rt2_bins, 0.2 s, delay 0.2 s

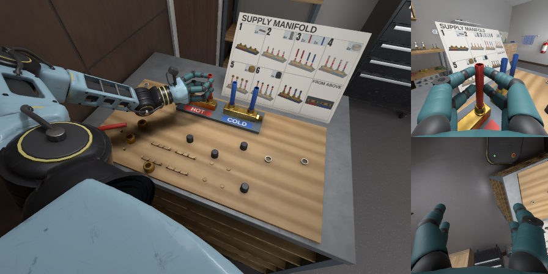R 446 -320 360, 0 0 -100, 0 100 0, 112, tips 19 -66 131, 19 66 131, -19 66 131, -19 -66 131. L 505 421 140, 93 -36 -1, -36 -93 0, 10, tips 19 13 130, 19 -13 130, -19 -13 131, -19 13 131. Base. Head 44 53. Camera 106 52 562, 44 42 -80, 69 -72 0

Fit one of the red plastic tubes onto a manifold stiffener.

0 128 128 128 128 128 128 0 128 128 128 128 128 128 128 128 128 128 128 128 128 128 127 128 128 128 255 128 129 128 128 128 128 128 128 128 128 127 127 128 128 128 128 128
